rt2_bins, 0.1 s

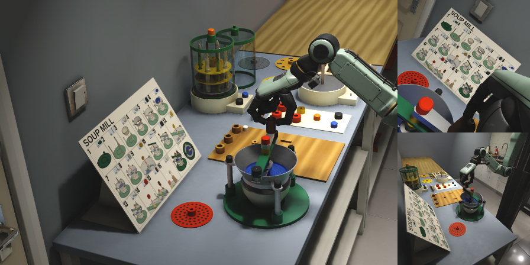R 559 68 218, 5 5 -100, 96 26 6, 12, tips 22 34 129, 23 77 131, 8 54 76, -14 52 68. Base. Camera -66 1457 1059, 46 -74 -49, -87 -50 -6

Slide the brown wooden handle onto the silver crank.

0 128 128 133 128 128 128 225 128 126 128 128 129 128 128 128 128 128 128 128 128 128 128
